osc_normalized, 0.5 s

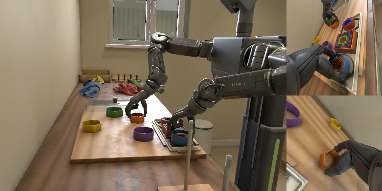R 505 -47 47, 0 0 -100, 99 13 0, 59, tips 13 3 104, 20 75 105, 5 75 105, -8 34 56, -18 33 50. L 377 223 62, 3 4 -100, -71 70 1, 64, tips 13 -2 105, 20 -79 106, 5 -78 105, -9 -35 47, -18 -35 43. Base. Camera 653 1009 388, -16 -96 -22, -99 15 4

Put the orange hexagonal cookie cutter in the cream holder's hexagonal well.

[0.000, -0.002, 0.105, 0.000, 0.000, 0.000, -0.04, 0.000, 0.067, -0.006, 0.001, -0.037, 0.002, 0.000, -0.039, -0.009, 0.000, 0.000, -0.027, 0.005, 0.000, -0.019, -0.005, 0.008, -0.012, 0.000, 0.000, 0.000, -0.22, 0.000, 0.000, 0.000, 0.000, 0.000, 0.000, 0.000, 0.000, 0.000, 0.000, 0.000, 0.000, 0.000, 0.000, 0.000, 0.000, 0.000, 0.000]
